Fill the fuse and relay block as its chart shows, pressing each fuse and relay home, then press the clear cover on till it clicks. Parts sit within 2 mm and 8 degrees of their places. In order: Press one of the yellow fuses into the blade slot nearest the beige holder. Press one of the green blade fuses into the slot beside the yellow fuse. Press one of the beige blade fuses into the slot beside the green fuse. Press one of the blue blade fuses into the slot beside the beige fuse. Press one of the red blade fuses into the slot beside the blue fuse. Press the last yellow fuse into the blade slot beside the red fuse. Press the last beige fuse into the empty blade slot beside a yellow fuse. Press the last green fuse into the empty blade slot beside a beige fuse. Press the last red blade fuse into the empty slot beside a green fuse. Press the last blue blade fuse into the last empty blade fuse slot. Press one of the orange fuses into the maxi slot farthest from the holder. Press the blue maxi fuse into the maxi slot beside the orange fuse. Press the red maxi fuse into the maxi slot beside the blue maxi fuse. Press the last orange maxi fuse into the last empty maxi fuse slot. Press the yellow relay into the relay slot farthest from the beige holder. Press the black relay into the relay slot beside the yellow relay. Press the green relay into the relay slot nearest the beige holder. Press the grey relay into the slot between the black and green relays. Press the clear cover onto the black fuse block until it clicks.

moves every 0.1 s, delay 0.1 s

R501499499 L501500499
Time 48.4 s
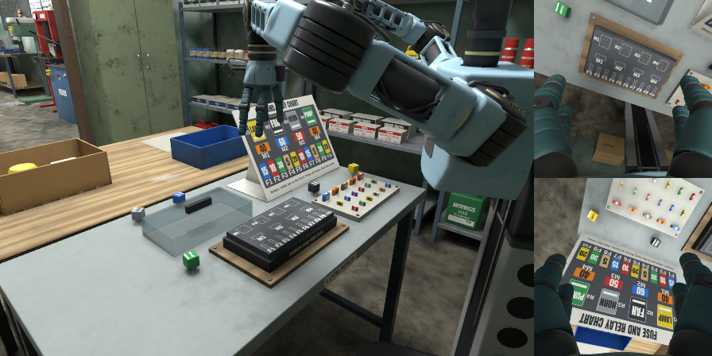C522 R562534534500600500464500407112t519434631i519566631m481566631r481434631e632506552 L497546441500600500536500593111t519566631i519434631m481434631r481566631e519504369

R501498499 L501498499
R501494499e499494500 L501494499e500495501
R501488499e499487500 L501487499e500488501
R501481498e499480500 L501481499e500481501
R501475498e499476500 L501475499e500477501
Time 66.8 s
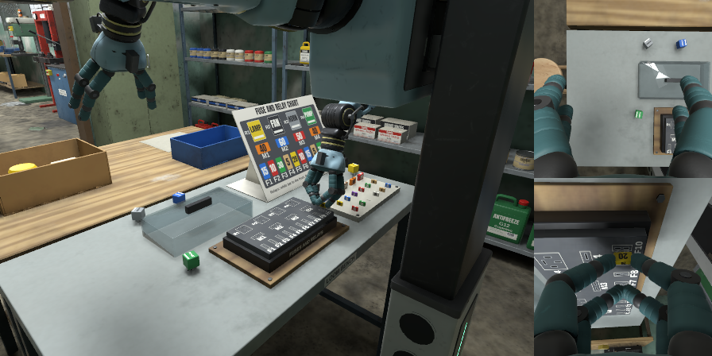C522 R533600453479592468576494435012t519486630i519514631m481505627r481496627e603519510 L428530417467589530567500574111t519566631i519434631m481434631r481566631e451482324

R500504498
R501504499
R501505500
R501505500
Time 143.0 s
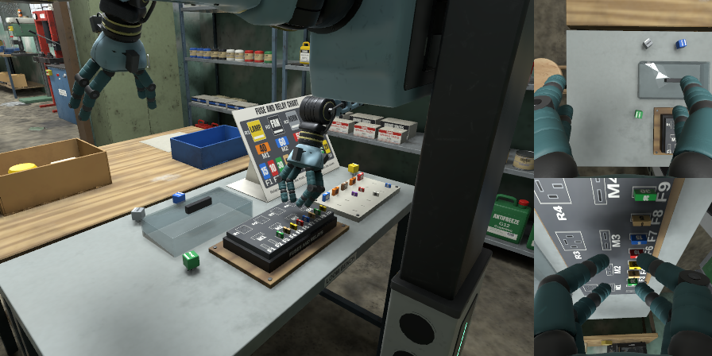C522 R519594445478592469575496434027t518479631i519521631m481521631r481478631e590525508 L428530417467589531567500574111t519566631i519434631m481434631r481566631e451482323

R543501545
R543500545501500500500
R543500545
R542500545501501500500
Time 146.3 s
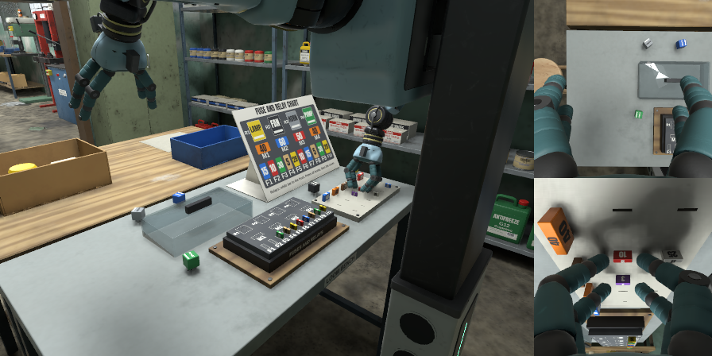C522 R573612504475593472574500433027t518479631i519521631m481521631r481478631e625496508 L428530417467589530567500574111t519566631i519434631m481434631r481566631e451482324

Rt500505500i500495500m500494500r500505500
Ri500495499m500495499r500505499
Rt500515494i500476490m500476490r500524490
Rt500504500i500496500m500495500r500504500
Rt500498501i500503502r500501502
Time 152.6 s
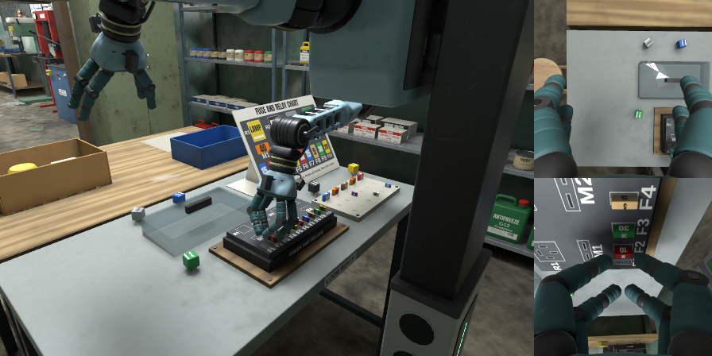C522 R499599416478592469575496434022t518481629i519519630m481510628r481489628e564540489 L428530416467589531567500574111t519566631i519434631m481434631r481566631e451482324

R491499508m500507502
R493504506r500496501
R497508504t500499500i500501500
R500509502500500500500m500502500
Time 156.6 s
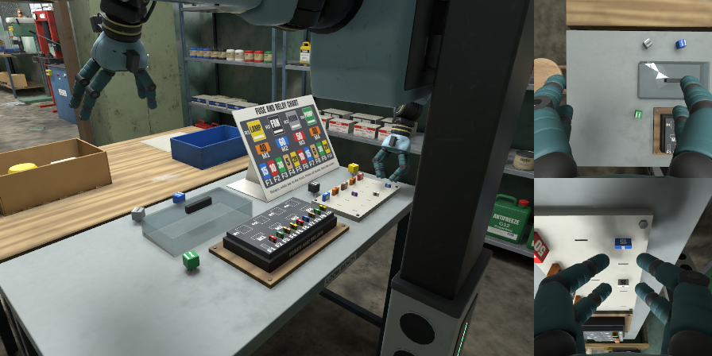C522 R597606512474592472574500433027t518479631i519522631m481522631r481479631e632487504 L428530417467589530567500574111t519566631i519434631m481434631r481566631e451482324

hold
hold
R500506499
R500512499
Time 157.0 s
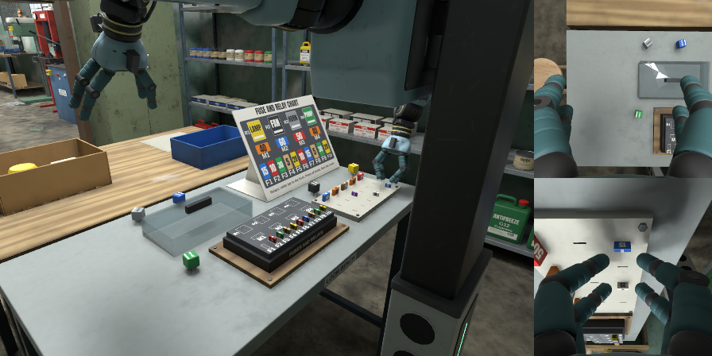C522 R597608512474593472574500433027t518479631i519522631m481522631r481479631e632487504 L428530417467589530567500574111t519566631i519434631m481434631r481566631e451482324

R500513499
R500509499
hold
R500501499
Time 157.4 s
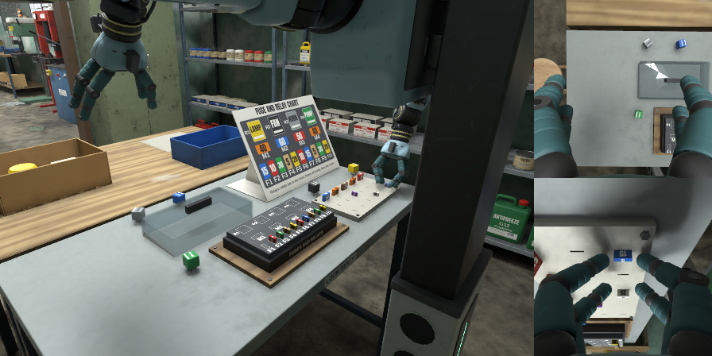C522 R597612512474592472574500433027t518479631i519522631m481522631r481479631e630490505 L428530417467589530567500574111t519566631i519434631m481434631r481566631e451482324

hold
Rt500505500i500494500m500494500r500506500
Rt500503499i500494498m500494498r500506498
Rt500516494i500475490m500475490r500525490
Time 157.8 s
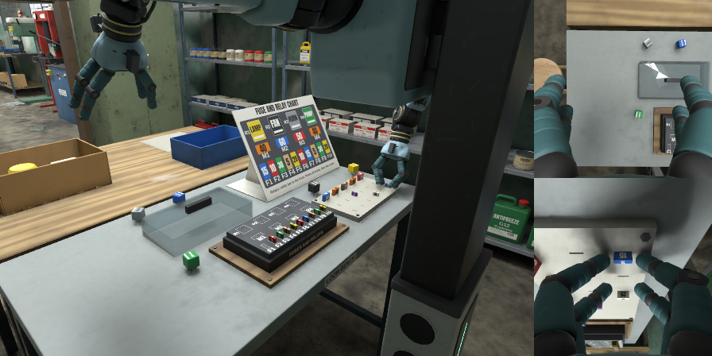C522 R597612512474593472574500433022t518481631i519519631m481519631r481481631e630490505 L428530417467589530567500574111t519566631i519434631m481434631r481566631e451482324

Rt500504500i500496500m500495500r500504500
Rt500497501i500504501r500500502
Rt500503499i500493498m500500501r500500501
Rt500519490i500470483m500476485r500525485
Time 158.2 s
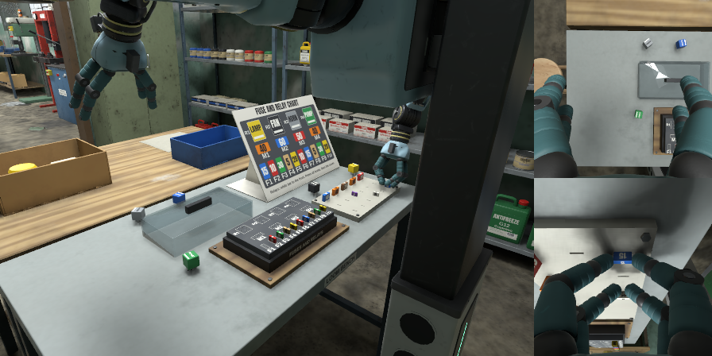C522 R597612512474593472574500433018t518483631i519517631m481511630r481489630e630490505 L428530417467589530567500574111t519566631i519434631m481434631r481566631e451482324

Rt500533480i500454465m500459465r500542465
R500498499t500535477i500453458m500460461r500540461
R500488499m500461462
R500476499i500453457r500538462
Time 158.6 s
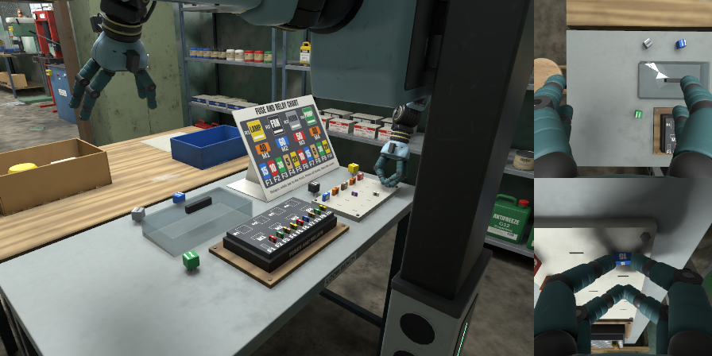C522 R597612512474593472574500433012t518486629i519514630m481505627r481496627e630490505 L428530417467589530567500574111t519566631i519434631m481434631r481566631e451482324

R496462495
R490455488t501532479
R478460476
R467473466
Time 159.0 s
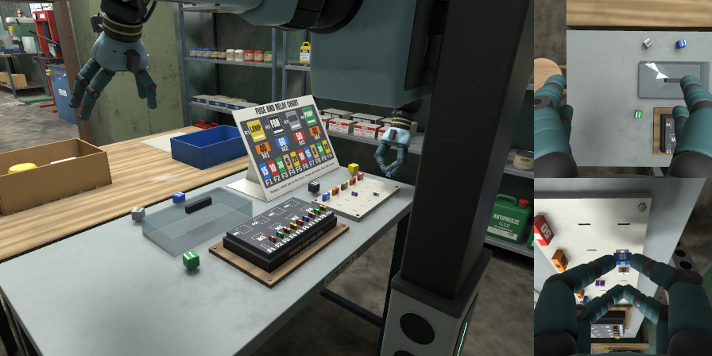C522 R595599510475593473574501433012t518486629i519514630m481505627r481496627e634482501 L428530417466589530567500574111t519566631i519434631m481434631r481566631e451482324

R459486458499500500500e499498500
R456494456e496507505
R455498455
R456499455499500500500
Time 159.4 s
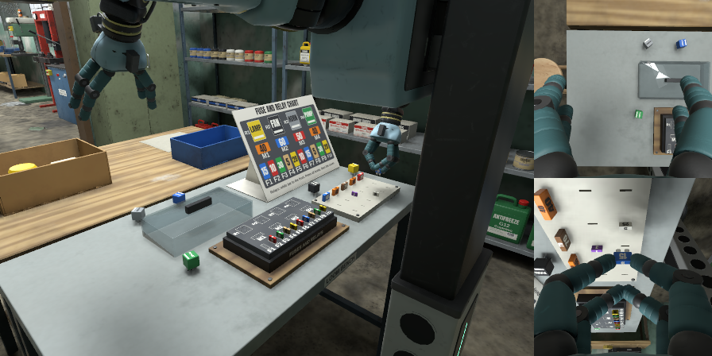C522 R581594496475593473574500433011t519486629i519514630m481505627r481496627e635478500 L428530417467589530567500574111t519566631i519434631m481434631r481566631e451482324

R456499454
R456499454499500500500
R456499454
R456500455
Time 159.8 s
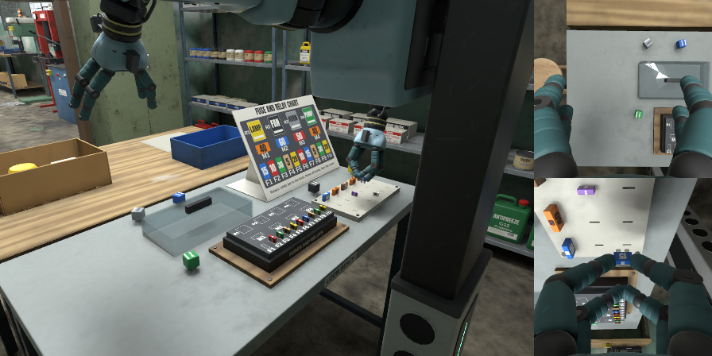C522 R565594480476593471575499433011t519486629i519514630m481505627r481496627e631486504 L428530417467589530567500574111t519566631i519434631m481434631r481566631e451482324

R456499456500500500500
R456499456
R456499455499500500500
R456499455499500500500e456547506
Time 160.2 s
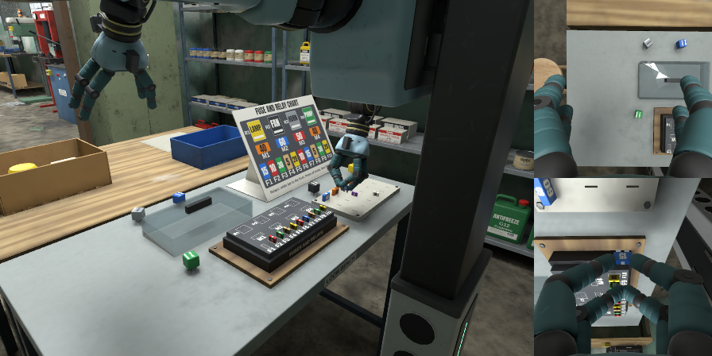C522 R549594464476593471575498434011t519486629i519514630m481505627r481496627e621500509 L428530417467589530567500574111t519566631i519434631m481434631r481566631e451482324

R457499455e452546502
R457499455
R457499455500500500500
R456499455
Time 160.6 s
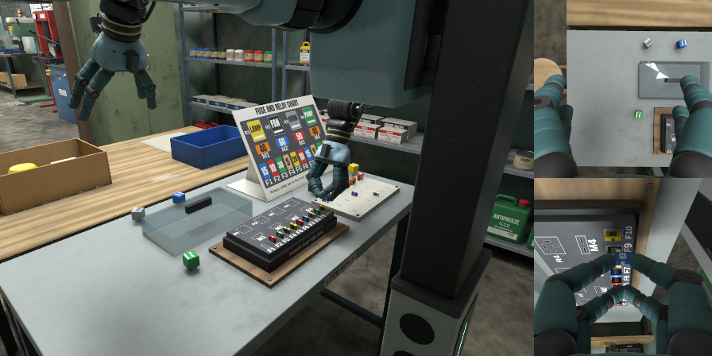C522 R533594448477593470575497434011t519486629i519514630m481505627r481496627e605517510 L428530417467589530567500574111t519566631i519434631m481434631r481566631e451482324

R457499455499499500500
R457499456e444531477
R457499456e444526474
R457499456500500500500e446522470
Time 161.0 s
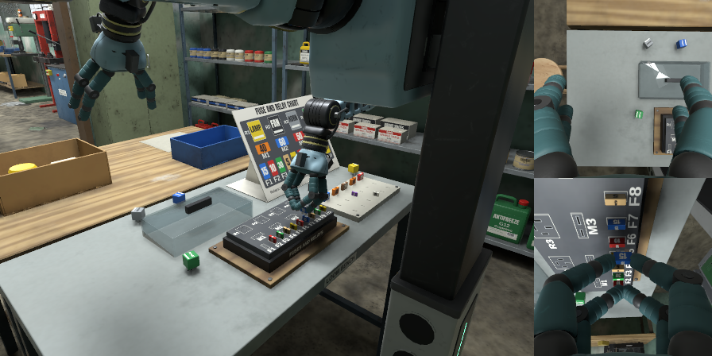C522 R517594433478593469575496434011t519486629i519514630m481505627r481496627e586531504 L428530417467589530567500574111t519566631i519434631m481434631r481566631e451482324

R458499456e449518466
R460500458i501453456
R467503465
R475507473
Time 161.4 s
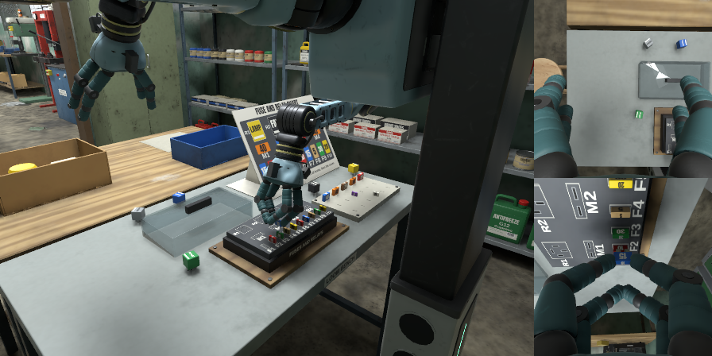C522 R501594417478593469575496434011t519486629i519514630m481505627r481496627e566538492 L428530416467589530567500574111t519566631i519434631m481434631r481566631e451482324

R485512484
R493516492
R499513498
hold
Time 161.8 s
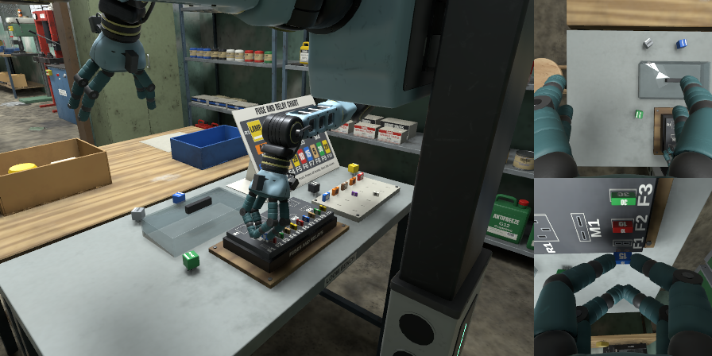C522 R495598411478593469575496434011t519486629i519514630m481505627r481496627e559541484 L428530416467589530567500574111t519566631i519434631m481434631r481566631e451482324

hold
hold
hold
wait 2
R502500501t499532480i501453455
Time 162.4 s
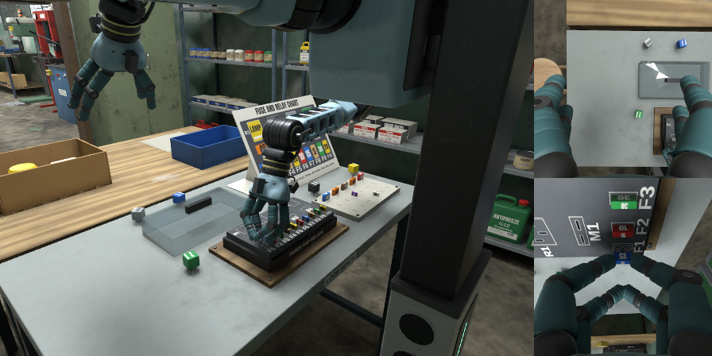C522 R495599411478593469575496434011t519486629i519514630m481505627r481496627e560541484 L428530416467589531567500574111t519566631i519434631m481434631r481566631e451482324

hold
hold
hold
R502501500
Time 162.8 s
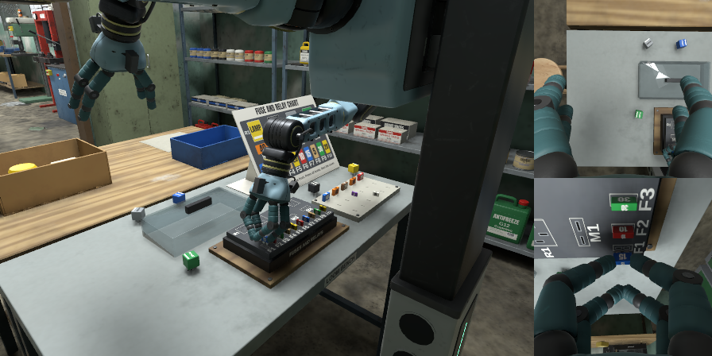C522 R496599411478593469575496434011t517486629i519514630m481505627r481496627e560541484 L428530417467589531567500574111t519566631i519434631m481434631r481566631e451482324

R502502500
R502503499
R501503498
R500504498
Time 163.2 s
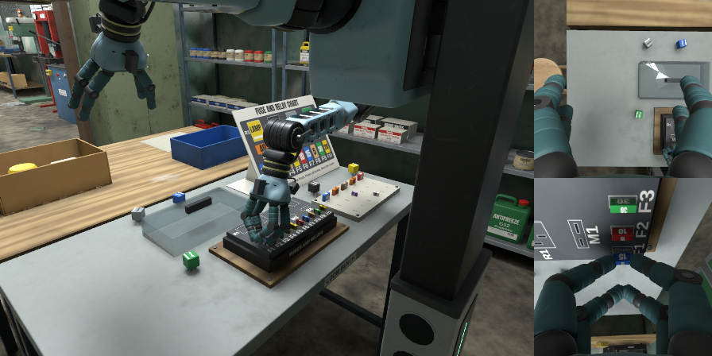C522 R496600411478593469575496434011t517486629i519514630m481505627r481496627e560541484 L428530417467589531567500574111t519566631i519434631m481434631r481566631e451482324

R501504500
R501505501
R502506501
hold
